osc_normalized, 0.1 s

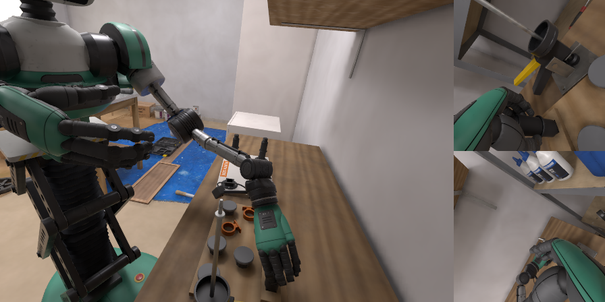R 459 -52 410, 17 99 -3, 91 -17 -39, 96, tips 15 -12 123, 21 106 124, 4 106 125, -13 107 122, -28 104 102. L 674 127 82, 37 13 -92, -53 84 -9, 31, tips 15 -24 124, 21 -71 125, 4 -70 125, -12 -71 122, -27 -73 109. Base. Camera 748 -215 503, -51 75 -42, 80 59 9

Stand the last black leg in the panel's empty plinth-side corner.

[0.000, 0.000, 0.000, 0.000, 0.000, 0.000, -1.00, 0.000, 0.000, 0.000, 0.000, 0.000, 0.000, 0.000, 0.000, 0.000, 0.000, 0.000, 0.000, 0.000, 0.000, 0.000, 0.000, 0.000, 0.000, 0.000, 0.000, 0.000, 0.51, 0.000, -0.007, 0.000, 0.000, 0.006, 0.000, 0.000, 0.008, 0.000, 0.000, 0.008, 0.000, 0.000, 0.006, 0.000, 0.000, 0.000, 0.000]
